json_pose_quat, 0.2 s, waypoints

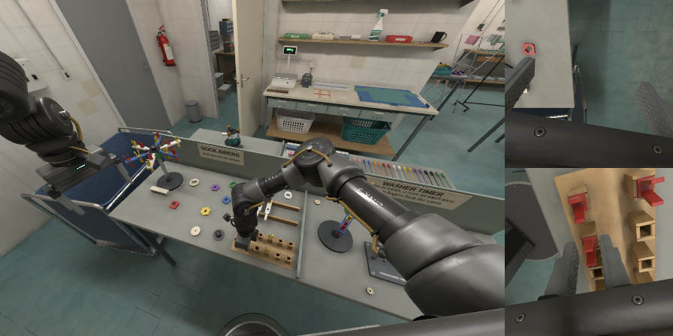R 425 -14 921, 0 0 -100, 92 -39 0, 24. L 449 353 1270, 0 0 -100, -81 59 0, 110. Base. Camera 132 -8 1624, 72 -7 -69, -10 -99 0
{"right": {"position": [0.425, -0.014, 0.921], "rotation": [0.001, -0.835, -0.551, 0.000], "gripper": 0.024}, "left": {"position": [0.449, 0.353, 1.270], "rotation": [0.001, 0.453, -0.892, -0.001], "gripper": 0.110}, "base": [0.000, 0.000, 0.000]}

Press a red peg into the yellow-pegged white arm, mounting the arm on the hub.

{"right": {"position": [0.426, -0.014, 0.920], "gripper": 0.000}}
